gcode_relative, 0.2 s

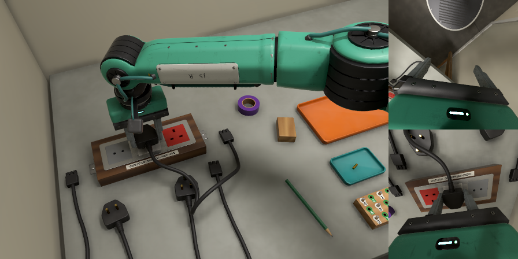R 797 -275 64, -1 0 -100, 62 79 0, 49. L 346 41 203, 0 0 -100, 0 100 0, 110. Camera 446 24 623, 37 -51 -77, -84 -54 -5

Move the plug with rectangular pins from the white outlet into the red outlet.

T1 G91 G1 X-5.7 Y-3.6 Z11.1 A0.0 B-0.1 C0.0 S34.0
T2 G91 G1 X-2.1 Y0.9 Z0.5 A0.0 B-0.1 C0.0 S110.0
